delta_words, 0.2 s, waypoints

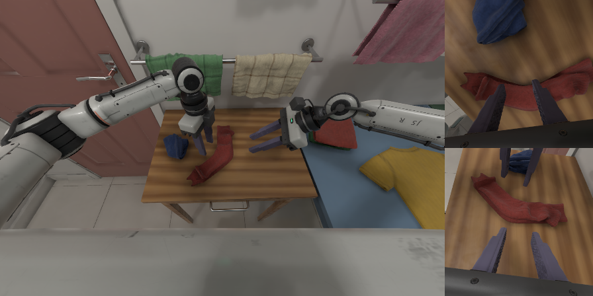R 111 428 310, -65 75 13, 13 -5 99, 46. L -58 443 309, 7 100 -5, 37 2 93, 49. Base. Head 0 56. Camera 1330, 0 83 56, 100 0 0

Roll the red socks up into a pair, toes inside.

R up 1 near 26 cw 1 tipleft 7 L right 19 down 1 away 25 tipaway 1 ccw 6 tipleft 1 B500500500 E500499
